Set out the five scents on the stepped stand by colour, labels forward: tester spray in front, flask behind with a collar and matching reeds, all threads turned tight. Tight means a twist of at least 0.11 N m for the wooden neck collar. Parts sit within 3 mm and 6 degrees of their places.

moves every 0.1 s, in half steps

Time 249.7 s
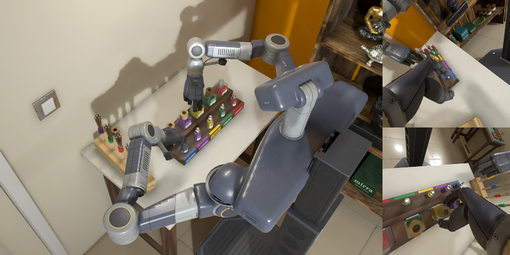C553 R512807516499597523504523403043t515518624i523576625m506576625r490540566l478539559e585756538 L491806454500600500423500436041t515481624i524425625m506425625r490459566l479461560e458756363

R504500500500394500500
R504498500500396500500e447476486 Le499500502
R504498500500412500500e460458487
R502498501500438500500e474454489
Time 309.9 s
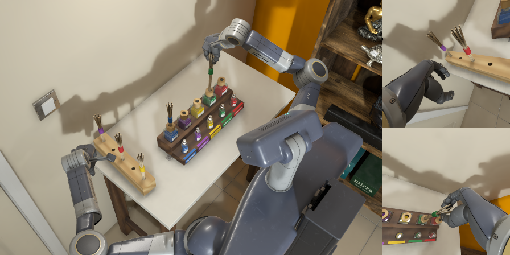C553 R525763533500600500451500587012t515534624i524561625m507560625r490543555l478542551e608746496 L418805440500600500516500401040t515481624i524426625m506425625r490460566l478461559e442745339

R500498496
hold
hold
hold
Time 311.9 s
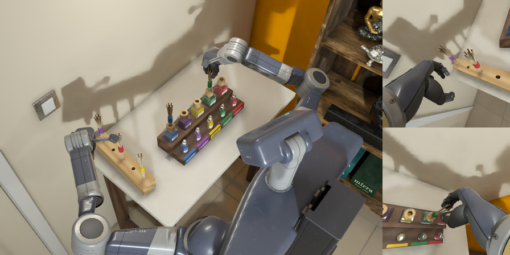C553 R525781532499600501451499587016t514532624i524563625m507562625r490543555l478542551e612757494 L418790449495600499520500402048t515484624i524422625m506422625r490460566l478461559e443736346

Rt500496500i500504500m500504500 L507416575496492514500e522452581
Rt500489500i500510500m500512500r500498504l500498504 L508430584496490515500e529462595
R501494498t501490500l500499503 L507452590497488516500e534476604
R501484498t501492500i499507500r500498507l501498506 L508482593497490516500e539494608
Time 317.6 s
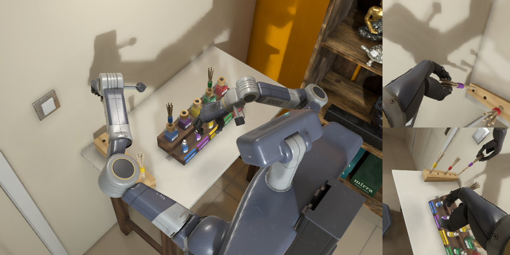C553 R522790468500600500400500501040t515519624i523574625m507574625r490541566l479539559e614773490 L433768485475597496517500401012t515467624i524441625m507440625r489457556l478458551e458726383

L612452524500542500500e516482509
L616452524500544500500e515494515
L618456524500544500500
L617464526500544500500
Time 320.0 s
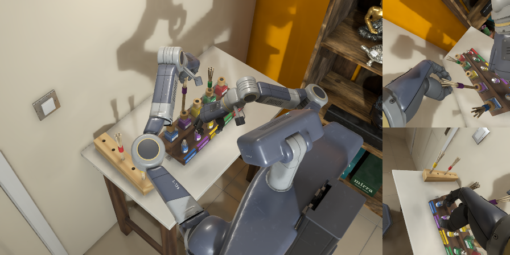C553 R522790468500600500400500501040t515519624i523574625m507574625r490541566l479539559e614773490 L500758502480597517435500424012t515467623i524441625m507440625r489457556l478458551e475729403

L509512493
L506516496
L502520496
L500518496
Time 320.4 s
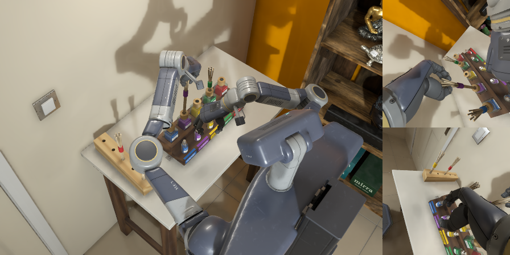C553 R522790468500600500400500501040t515519624i523574625m507574625r490541566l479539559e614773490 L501762501480597517435500424012t515467623i524441625m507440625r489457556l478458551e473730402

L500512496
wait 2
L502498496
Lt502486496m499507497
L499500497
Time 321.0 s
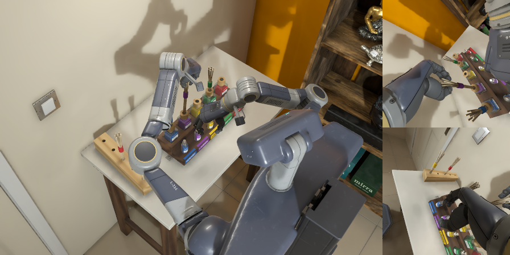C553 R522790468500600500400500501040t515519624i523574625m507574625r490541566l479539559e614773490 L501763501480597517435500424012t515467624i524441625m506440625r489457556l478458551e473731402

L499508497
L499518497501500498500e493508495
L495536496502500496500e486516496
L493552497500500496500e485526496
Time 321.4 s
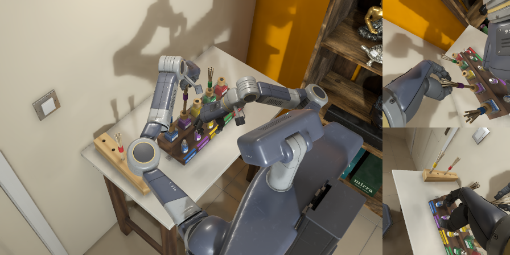C553 R522790468500600500400500501040t515519624i523574625m507574625r490541566l479539559e614773490 L501768501482597517435501424012t515467624i524441625m506440625r489457556l478458551e471733401

L492556499500500496500
L494554498
L497540497501500498500
L497524497
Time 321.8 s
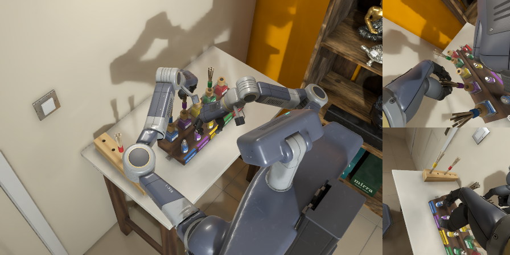C553 R522790468500600500400500501040t515519624i523574625m507574625r490541566l479539559e614773490 L499780502484597517435502424012t515467624i524441625m506440625r489457556l478458551e468739401

L497510497501500498500
hold
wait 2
Rt500496500i500504500m500504500 L502500496t501493498i499504499m500503499
Lt500501500i500501500m500501500
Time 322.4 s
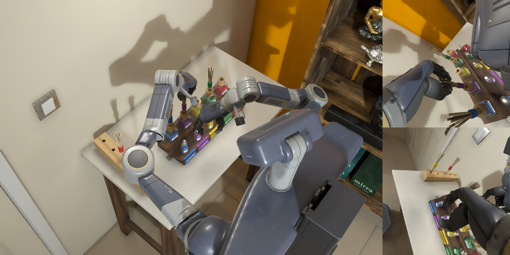C553 R522790468500600500400500501041t515519624i523575625m507575625r490541566l479539559e614773490 L499781502485597517435503424012t515468624i524440625m506440625r489457556l478458551e468740401

Lt500502500i500499500m500499500
Lt500502500i500497500m500497500
Lt500503500i500496500m500496500
L501498498t500507500i500490500m500491500r500501502l500501501
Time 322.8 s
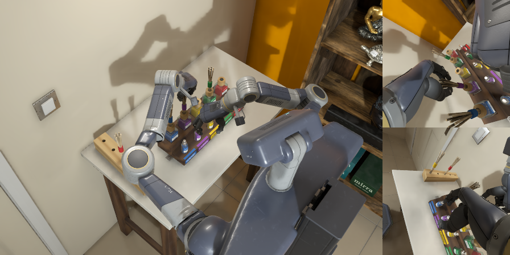C553 R522790468500600500400500501048t515516624i523578625m507578625r490541566l479539559e614773490 L499781502485597517435503424018t515471624i524438626m506437625r489457556l478458551e467740401

L501496498t500510500i500488500m500489500r501504504l501503503
L500494496m500491500r500501505l500501504
L500484496r500501503l501501503
L500468496r500500506l500499504
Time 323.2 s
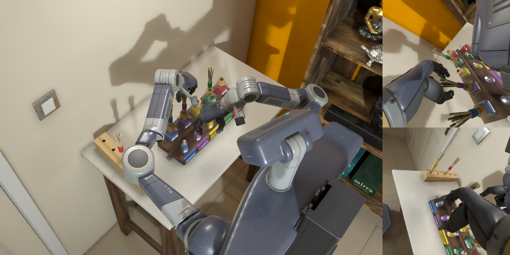C553 R522790468500600500400500501048t515516624i523578625m507578625r490541566l479539559e614773490 L499780502485597517435503424039t515480624i524426626m506426625r490459560l478460555e468740401

L501444494l501501504
L498430488r500500505l501501504e510464498
L493438466498498499500r500500502
L484458441497496497500
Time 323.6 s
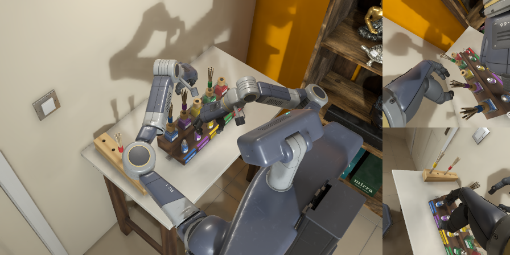C553 R522790468500600500400500501048t515516624i523578625m507578625r490541566l479539559e614773490 L498767499485597516435503424040t515481624i524426626m506426625r490460566l479461559e468733399

L473488410495494496500
L467512388495492496500e428490408
L466524381494490493500e432492395
L468526377494490493500e442500392
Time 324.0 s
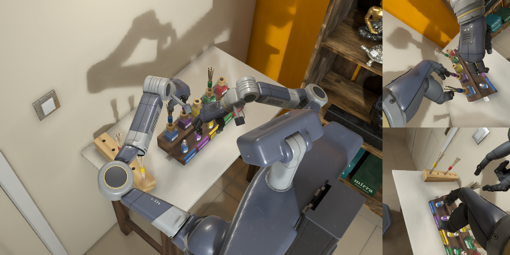C553 R522790468500600500400500501048t515516624i523578625m507578625r490541566l479539559e614773490 L492768476487598512440502420040t515481624i524426626m506426625r490460566l479461559e453730379

L471528379494492493500e451508390
R499496497 L475534381494492493500e462512390
R488484493500502500500 L485542383494492493500e472516392
R472470484 L498550384494492493500e480526398
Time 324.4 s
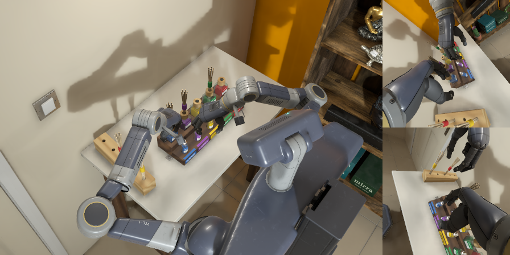C553 R521789467500600500400500501048t515516624i523578625m507578625r490541566l479539559e613772492 L487776450491599508446502416040t515481624i524426626m506426625r490460566l479461559e444732354

R448462474500504500500 L506558385492492492500e484552406
R427462462500506500500 L509562388494492493500
R410464455500508500500 L510564389496492494500
R402466449502510501500e369432516 L514564391495492496500
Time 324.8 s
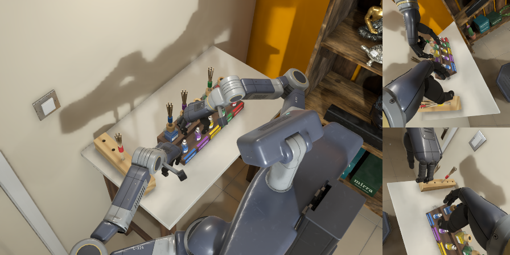C553 R505781460500600499400500505048t515516624i523578625m507578625r490541566l479539559e592760499 L489790425496600504452502413040t515481624i524426626m506426625r490460566l479461559e443743331

R399472446502510501500e372440504 L514562395495492496500
R398478448499508502500e377450487 L512560405496492494500
R398488448499508502500 L510554430495496496500e530534426
R399494450501508503500 L507542459496498498500e519518456
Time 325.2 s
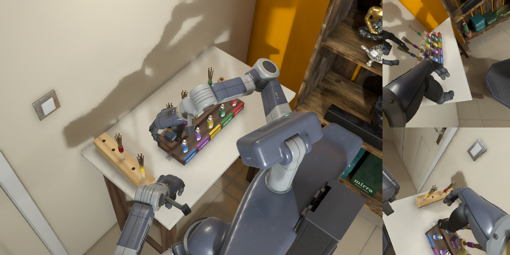C553 R482776448500600500401500512048t515516624i523578625m507578625r490541566l479539559e564748497 L491803405499600502456501410040t515481624i524426626m506426625r490460566l479461559e450750309

R407504454502508501500 L505524483e508510482
R418512458500508500500 Le501504498
R441516470499506502500
R466520483
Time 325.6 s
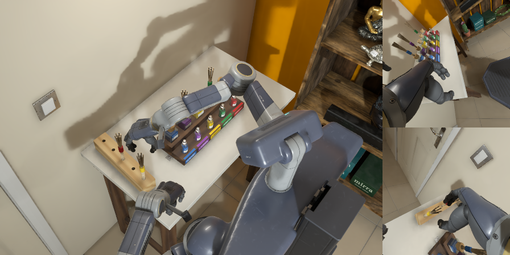C553 R464778439501600500402501518048t515516624i523578625m507578625r490541566l479539559e545744488 L491806402500600501457501410040t515481624i524426626m506426625r490460566l479461559e451752307

R487514494 L502498501500500500500
hold
hold
hold
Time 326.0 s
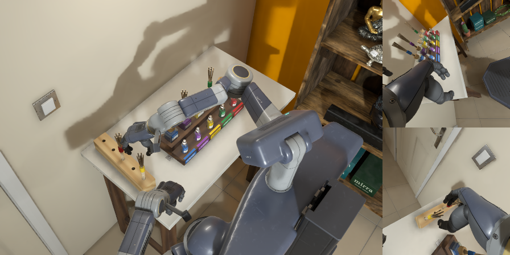C553 R462780439500600500402500518048t515516624i523578625m507578625r490541566l479539559e544745487 L491806402500600501457501410040t515481624i524426626m506426625r490460566l479461559e451752307

hold
hold
L504500502
R504500500 L506500502
hold
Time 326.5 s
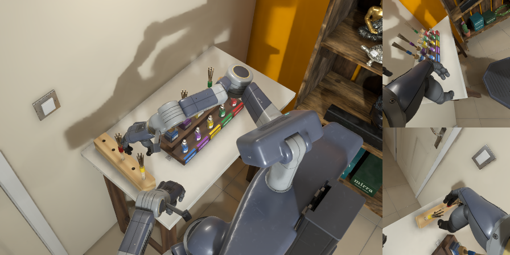C553 R462780439500600500402500518048t515516624i523578625m507578625r490541566l479539559e544745487 L492806403500600501457501410040t515481624i524426626m506426625r490460566l479461559e451752307

R504498502
hold
hold
R504510502500502500500t500509500i500492500m500492500
R506524502t500512500i500488500m500489500
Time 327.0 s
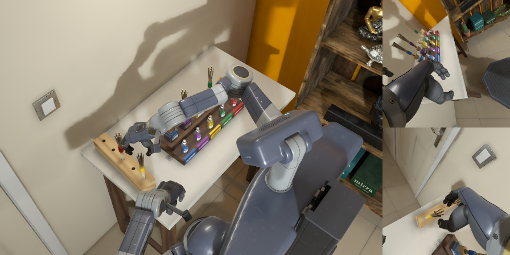C553 R462782439500600500402500519040t515520624i523574625m507574625r490541566l479539559e544746488 L492806403500600501457501410040t515481624i524426626m506426625r490460566l479461559e451752307

R506540502t500512500i500489500m500489500
R504550502t500509500i500489500m500489500
R502542501t500508500i500496500m500491500
R503528499t500501500i500496500m500496500
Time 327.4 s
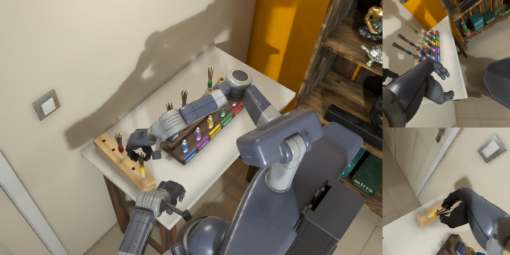C553 R462791439500600500402500519017t515531624i523563625m507562625r490541566l479539559e545752488 L492806403500600501457501410040t515481624i524426626m506426625r490460566l479461559e451752307

R504514500t500498500i500499500m499500500
Rt500504499i500496499m499499499r500500499l500500499
Rt501512497i499493498m499494498r500500497l500500497
Rt501516495i499492497m500492497
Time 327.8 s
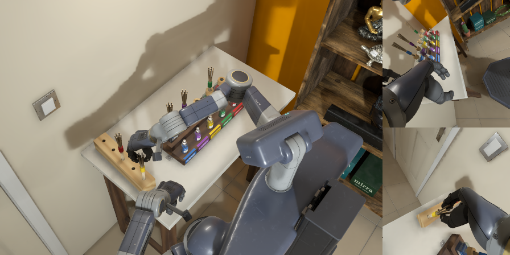C553 R462792439500600500402500519013t515532624i524561625m506560624r490541564l479539558e545753489 L492806403500600501457501410040t515481624i524426626m506426625r490460566l479461559e451752307

Rt501511497i499493498m500495498r500500497
Rt501511497i499493498m500495498r500500497l501501498
Rt501508498i499494499m500496499l501501498
Rr500500497l501501498
Rl500500498
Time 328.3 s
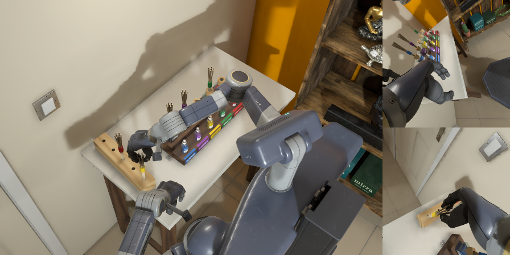C553 R462792439500600500402500519013t515532624i524560625m506559625r490541560l479540554e545753489 L492806403500600501457501410040t515481624i524426626m506426625r490460566l479461559e451752307

Rt501509497r500501497l500500498
R503496499
R503486499i499495498r500501498l500501498
R502472501
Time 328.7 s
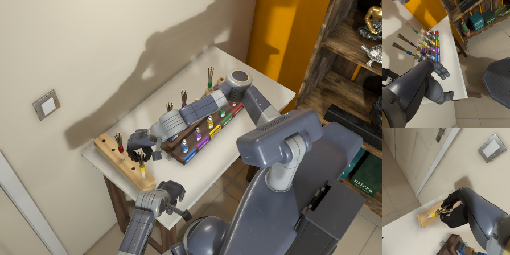C553 R462790439500600500402500519013t515532624i524560625m506559625r490541557l479541552e545752488 L492806403500600501457501410040t515481624i524426626m506426625r490460566l479461559e451752307

R502448501e497468497
R503430499r499501499l500501499
R504434500
R507450503
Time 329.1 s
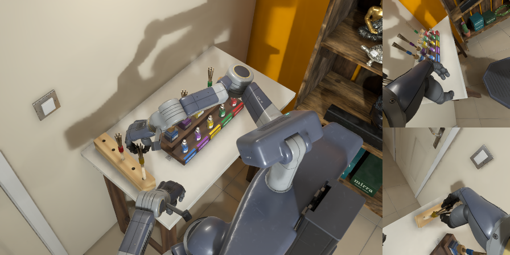C553 R462777439500600500402500519013t515532623i524560625m506559625r490542556l478542551e544745488 L492806403500600501457501410040t515481624i524426626m506426625r490460566l479461559e451752307

R519468517
R535480535
R555482559e566500535
R574480575e587504540
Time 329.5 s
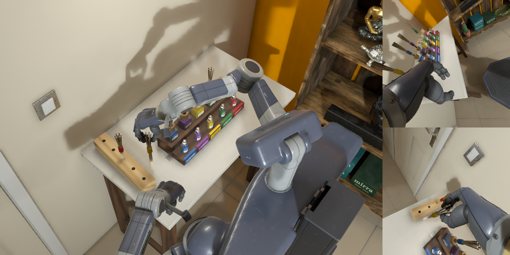C553 R471772449500600500402500519013t515532623i524560625m506559625r490542556l478542551e553744492 L492806403500600501457501410040t515481624i524426626m506426625r490460566l479461559e451752307

R585478586e602510537
R589478588t501510497i499494498m500496498r500501499
R587478587t501512497m500495498
R584478588t501513496i499493498m500494497e599520512
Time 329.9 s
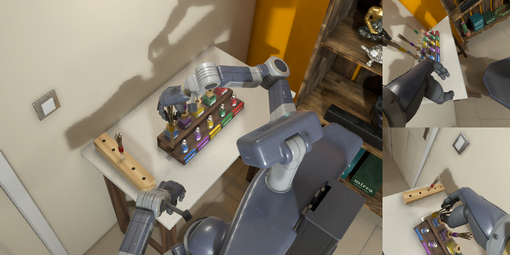C553 R490767469499600500402499519012t515532624i524560625m506559625r490543556l478542551e576748499 L492806403500600501457501410040t515481624i524426626m506426625r490460566l479461559e451752307

R586476589t502514496i499492498e596522504
R587476587t501511497i499494498m499495498e590522497
R580478588t501510497m499496498e577520494
R569476593t501509497i498495498e560514491
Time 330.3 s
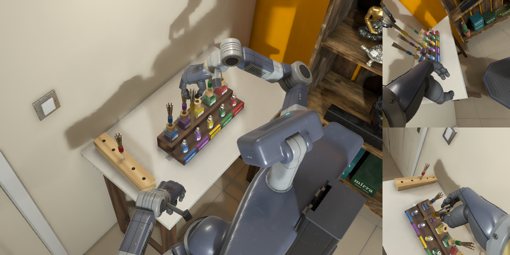C553 R508762489499600500402499519012t515532624i524560625m506559624r490543556l478542551e596753499 L492806403500600501457501410040t515481624i524426626m506426625r490460566l479461559e451752307

R548474601e537502494
R525474604
R509476595t501511497i499494498
R499480578t501513496i499493497m500495498
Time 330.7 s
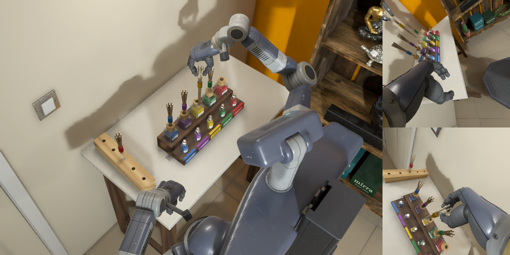C553 R513757512500600499402500519012t515532623i523560625m506559624r490543556l478542551e600752498 L492806403500600501457501410040t515481624i524426626m506426625r490460566l479461559e451752307

R496490550t501514496i499492497
R497500523
R501502507t501511497i499493498
R503500499t501508498i499495499m500497499
